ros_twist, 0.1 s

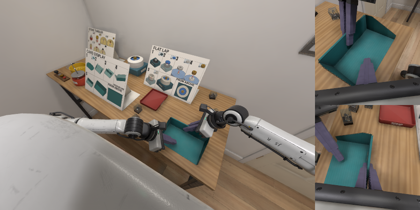R 463 36 836, 4 50 -86, 100 -6 0, 7. L 365 69 818, 39 -53 -75, -81 -59 0, 0. Base. Head 29 49. Camera 135 37 1358, 58 32 -75, 49 -87 0

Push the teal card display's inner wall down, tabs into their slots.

right_twist: {linear: {x: 0.000, y: 0.000, z: 0.000}, angular: {x: 0.00, y: 0.00, z: 0.00}}
right_gripper: {position: 0.006}
left_twist: {linear: {x: 0.000, y: 0.000, z: 0.000}, angular: {x: 0.00, y: 0.00, z: 0.00}}
left_gripper: {position: 0.000}
cmd_vel: {linear: {x: 0.000, y: 0.000}, angular: {z: 0.00}}
head: {pan: 0.00, tilt: 0.00}
